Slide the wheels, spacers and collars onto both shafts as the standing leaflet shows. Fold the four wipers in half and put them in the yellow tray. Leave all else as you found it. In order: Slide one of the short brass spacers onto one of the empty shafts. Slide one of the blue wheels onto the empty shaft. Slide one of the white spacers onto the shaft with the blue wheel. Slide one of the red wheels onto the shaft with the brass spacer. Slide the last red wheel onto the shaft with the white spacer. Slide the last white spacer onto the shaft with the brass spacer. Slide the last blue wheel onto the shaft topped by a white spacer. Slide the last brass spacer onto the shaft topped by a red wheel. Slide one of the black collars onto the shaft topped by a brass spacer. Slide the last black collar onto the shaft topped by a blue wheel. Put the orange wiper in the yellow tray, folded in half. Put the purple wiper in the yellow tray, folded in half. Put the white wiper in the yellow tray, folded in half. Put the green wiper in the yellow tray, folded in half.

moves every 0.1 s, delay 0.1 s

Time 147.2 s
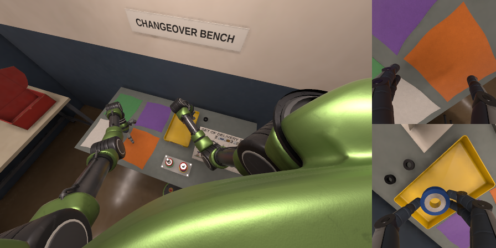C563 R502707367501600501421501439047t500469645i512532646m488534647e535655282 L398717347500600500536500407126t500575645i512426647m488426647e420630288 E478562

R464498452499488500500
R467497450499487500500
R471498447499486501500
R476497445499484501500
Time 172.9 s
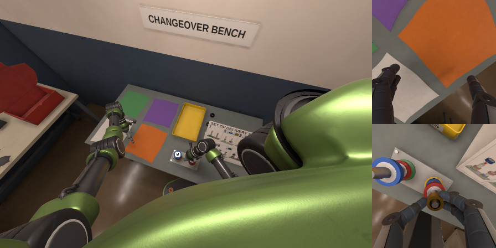C563 R512717298502600501596498526022t500480645i512518646m488521646e568646227 L398717348500600500536500407126t500575645i512426647m488426647e420630289 E478562

R501515499
R501512499
R501508499
R501506498
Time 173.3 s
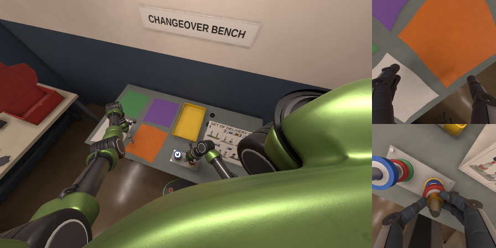C563 R512721298502600501596498526022t500480645i512518646m488521646e568647227 L398717348500600500536500407126t500575645i512426647m488426647e420630289 E478562

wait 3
Rt500505499i500496499m500494499
Rt500501500i500499500m500500501
Rt500498500i500502500m500502500
R501501499t500497500i500503500m500503500
Rt500496500i500504500m500504500
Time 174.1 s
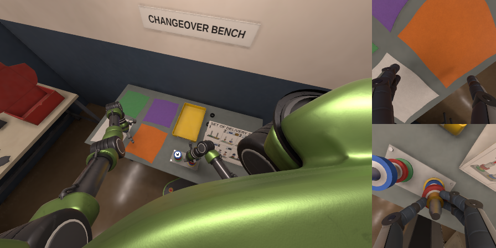C563 R512722298502600502596498526025t500478645i512520647m488522647e568647227 L398717348500600500536500407126t500575645i512426647m488426647e420630289 E478562

Rt500491500i500510500m500508500
Rt500486501i500512500m500513500
Rt500484501m500514500
Rt500492501i500507500m500513500
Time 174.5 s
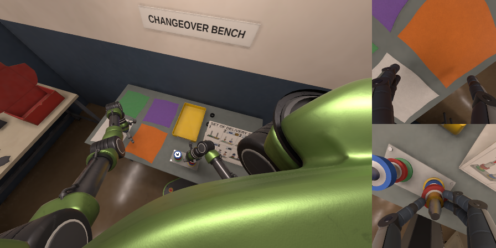C562 R512722298502600501596498526043t500469645i512528646m488530646e568647227 L398717348500600500536500407126t500575645i512426647m488426647e420630289 E478562

Rt500499500m500503500
R500497499t500502500i500502500m500498500
R500493499
R500486499t500499500i500503500m500499500
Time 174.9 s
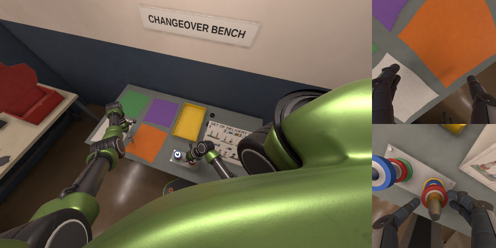C563 R512722298502600501596498526053t500464646i512533646m488537647e568647227 L398717348500600500536500407126t500575645i512426647m488426647e420630289 E478562

R500477499t500498500
R500471499t500496500i500504500m500503500
R500468499
R501470499t500497500i500503500m500503500
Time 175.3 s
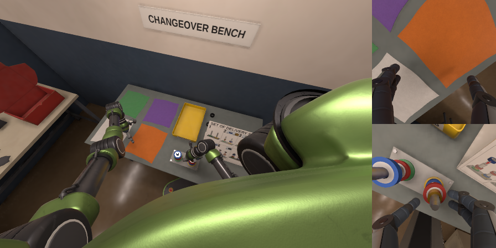C563 R512715298502600502596498526057t500463646i512536646m488536647e569646226 L398717348500600500536500407126t500575645i512426647m488426647e420630289 E478562

R501475499t500498500
R501483499
R500491499m500501500
hold
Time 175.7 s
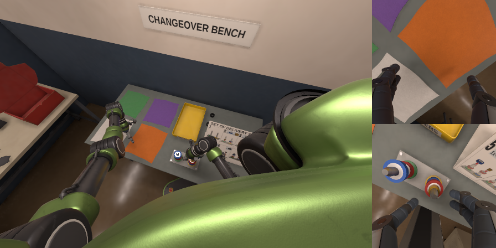C563 R512707298502600502596498526061t500460645i512538646m488538646e569646226 L398717348500600500536500407126t500575645i512426647m488426647e420630289 E478562

hold
hold
R497499509501500500500
R493499520
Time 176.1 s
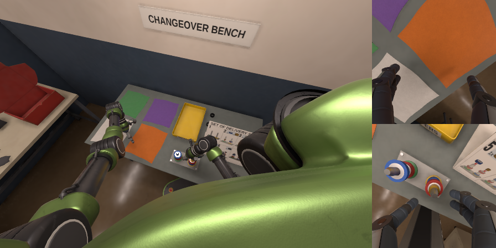C562 R511706298502600502596498526061t500460645i512538646m488539646e568646226 L398717348500600500536500407126t500575645i512426647m488426647e420630289 E478562

R488499536502499501500
R485499547502499501500
R486499556503498502500
R489498559504498502500
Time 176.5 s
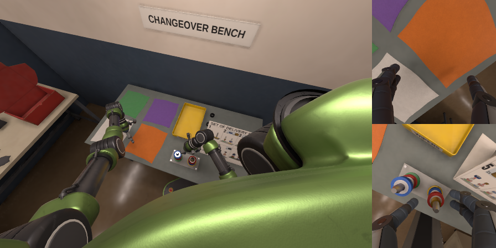C562 R507706313501600504596498527061t500460645i512538646m488539646e560652237 L398717348500600500536500407126t500575645i512426647m488426647e420630289 E478562

R493498560504498502500
R496498560504498501500
R500499560504498501500
R503499560504498502500
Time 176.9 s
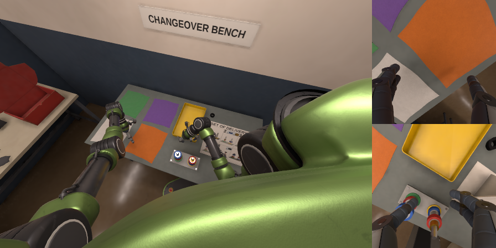C563 R506706334499600508596499530061t500460645i512538646m488539646e552657253 L398717348500600500536500407126t500575645i512426647m488426647e420630289 E478562

R507499560504498502500
R510499560504497502500
R514500559504495500500
R519501557504493499500
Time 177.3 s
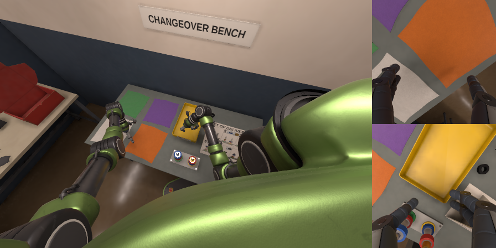C563 R509706354496599512594500533061t500460645i512538646m488539646e546658269 L398717348500600500536500407126t500575645i512426647m488426647e420630288 E478562

R526504554503492498500
R532506550502492498500
R537509546502492497500
R541510543502492497500
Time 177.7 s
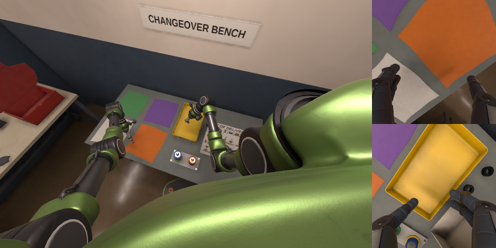C563 R517708370497599514591497541061t500460645i512538646m488539646e545656281 L398717348500600500536500407126t500575645i512426647m488426647e420630288 E478562

R544513539502491497500
R546515535502491497500
R547519527502489497500
R547523519501487497500
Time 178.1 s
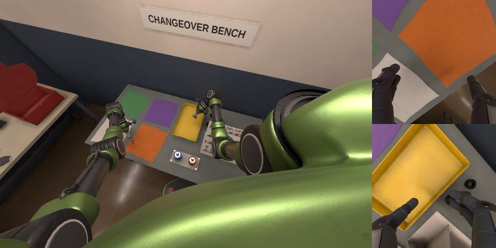C563 R534713384498599516586493551061t500460645i512538646m488539646e548652297 L398717348500600500536500407126t500575645i512426647m488426647e420630288 E478562

R541527508498484497500
R533529500495482497500
R527533494493481496500
R523535491492481496500
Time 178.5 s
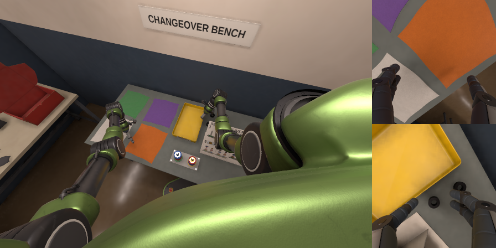C563 R547724386498599511574493567061t500460645i512538646m488539646e551648307 L398717348500600500536500407126t500575645i512426647m488426647e420631288 E478562

R518533490493483497500
R513526490494487498500
R507515492496492499500
R503506495
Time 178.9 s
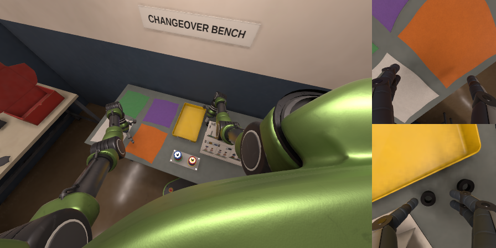C563 R552734382499600504561498579061t500460645i512538646m488539646e553643315 L398717347500600500536500407126t500575645i512426647m488426647e420630288 E478562

R501500498500499499500
hold
hold
hold
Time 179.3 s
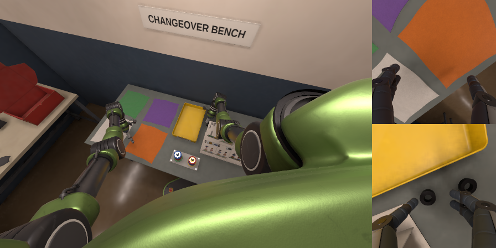C563 R552734383500600503560497580061t500460645i512538646m488539646e553643316 L398717347500600500536500407126t500575645i512426647m488426647e420631288 E478562

hold
hold
R499499499
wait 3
R500501497
R500503495499500500500
R499507492498501500500
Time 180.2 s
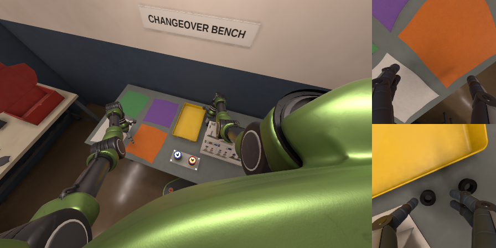C563 R552734382500600503560497580061t500460645i512538646m488539646e553643316 L398717347500600500536500407126t500575645i512426647m488426647e420631288 E478562

R499509491
R499512491498501500500
R499513491498501500500
R499514493
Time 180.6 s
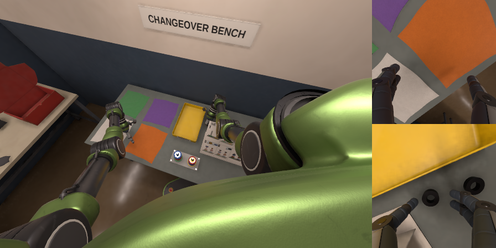C563 R552738380500600501561499579061t500460645i512538646m488539646e553642317 L398717347500600500536500407126t500575645i512426647m488426647e420630288 E478562

R500513494
R500511495
R500509495
hold
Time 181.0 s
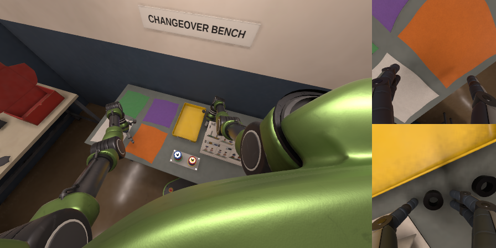C563 R552743378500600500561500579061t500460645i512538646m488539646e554640320 L398717347500600500536500407126t500575645i512426647m488426647e420630288 E478562

hold
Rm500499500
Rt500501500
Rm500499500
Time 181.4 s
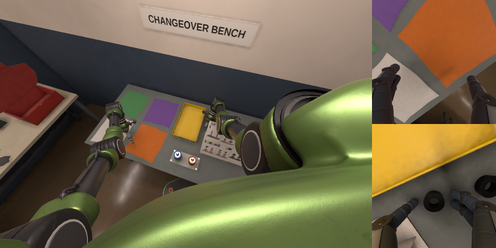C563 R552744378500600500562500579061t500460645i512538646m488539646e554640320 L398717348500600500536500407126t500575645i512426647m488426647e420630288 E478562

hold
Rt500508500i500492500m500492500
Rt500512500i500488500m500488500
Rt500512500
Rt500512500i500488500m500488500
Rt500512500i500488500m500488500
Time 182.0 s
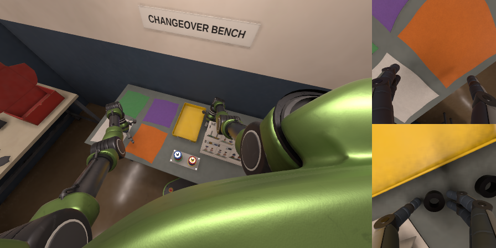C563 R552744378500600500561500579043t500468646i512529646m488529646e554640320 L398717348500600500536500407126t500575645i512426647m488426647e420630288 E478562

Rt500504499i500498500m500498500
Rt500506498i500498499m500496499
Rt500511496i500496498m500493497
Rt500512496i500494498
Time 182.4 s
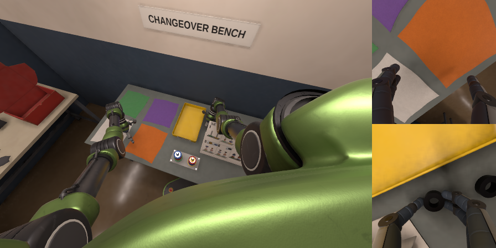C563 R552744378500600500561500579034t500473645i512523646m488525646e554640321 L398717348500600500536500407126t500575645i512426647m488426647e420630288 E478562

Rt500513496i500492498m500490497
Rm500489498
Rt500512497
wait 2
R501494502501501500500
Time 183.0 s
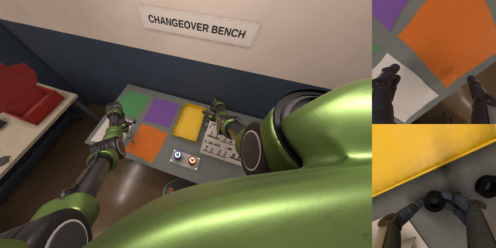C563 R552744378500600500561500579032t500474645i512522646m488525646e554640320 L398717348500600500536500407126t500575645i512426647m488426647e420630288 E478562

R501488506502501500500
R502478510504503500500
R500470513505505501500
R494463514507510501500
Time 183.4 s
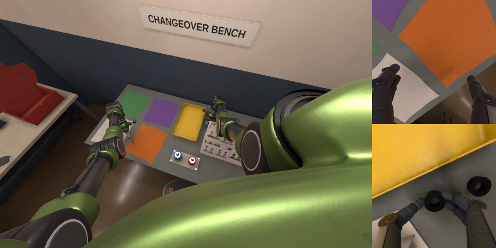C563 R552738381500600503564497577032t500475645i512523646m488525647e553643315 L398717347500600500536500407126t500575645i512426647m488426647e420631288 E478562

R487458515509515502500
R477457512509518502500
R470457508508519503500
R463458501506519504500
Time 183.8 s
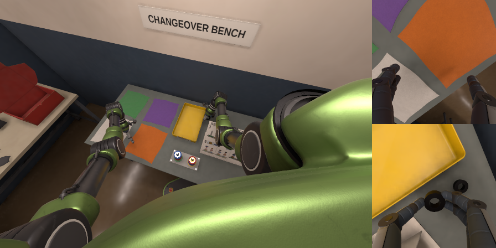C563 R546724387500599513577492563032t500475645i512523646m488525647e551648306 L398717347500600500536500407126t500575645i512426647m488426647e420631288 E478562

R458460494504518504500
R455465486502518505500
R453470479500518505500
R454477471497516504500
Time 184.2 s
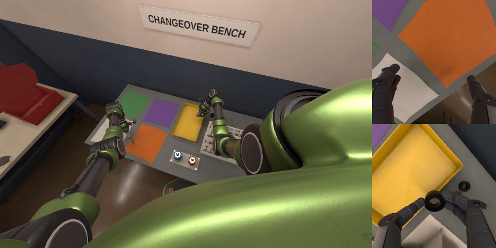C563 R532712384499599517589494545032t500475645i512523646m488525647e547653296 L398717347500600500536500407126t500575645i512426647m488426647e420630288 E478562

R455482464496514503500
R458486458495512502500
R462489454495511501500
R466491450494510501500
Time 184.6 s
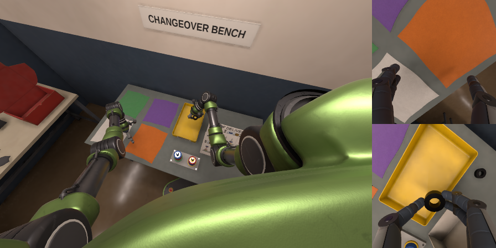C563 R517707371499599512595497530032t500475645i512523646m488525647e545656284 L398717348500600500536500407126t500575645i512426647m488426647e420630288 E478562

R470493447494510501500
R476495444495508501500
R483496442496506501500
R492497440497502500500
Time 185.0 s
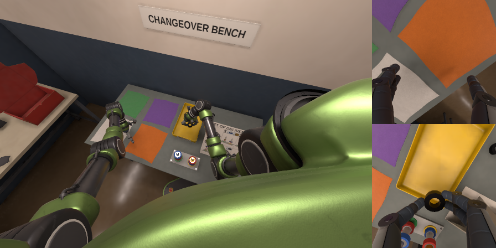C563 R508705356499600506598499521032t500475645i512523646m488525647e545657274 L398717348500600500536500407126t500575645i512426647m488426647e420630288 E478562

R498497439498499500500t500511497i500491497m500488496
R504497439498498500500
R507498439498497500500
R510498440498497499500
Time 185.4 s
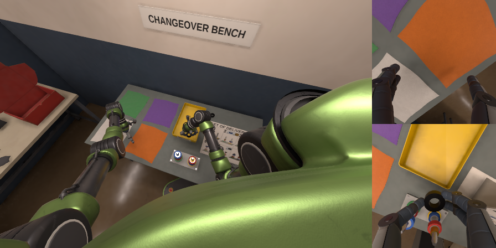C563 R507704336499600504598500522032t500475645i512522646m488525646e550657257 L398717348500600500536500407126t500575645i512426647m488426647e420630289 E478562

R511498440
R511499440499498499500
R509500440499498499500
R508503446
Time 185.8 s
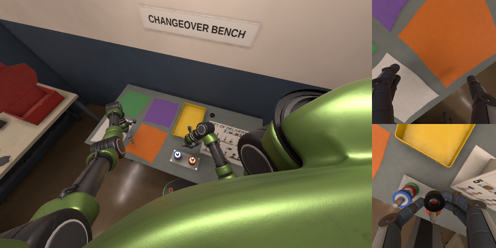C563 R510704313501600503597499525032t500475645i512522646m488525646e559652235 L398717348500600500536500407126t500575645i512426647m488426647e420630289 E478562

R506506454499499500500
R504508465
R503507474
R502504484
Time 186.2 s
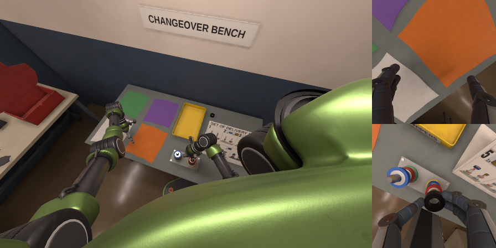C562 R511707300501600502597499525032t500475645i512522646m488525646e567646226 L398717348500600500536500407126t500575645i512426647m488426647e420630289 E478562

hold
hold
hold
R501501497500500499500
R501503495499499499500
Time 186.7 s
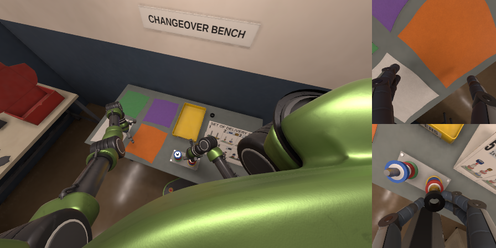C563 R512707298501600502597499525032t500475645i512522646m488525646e568645225 L398717348500600500536500407126t500575645i512426647m488426647e420630289 E478562

R501505495
R501505497
hold
hold
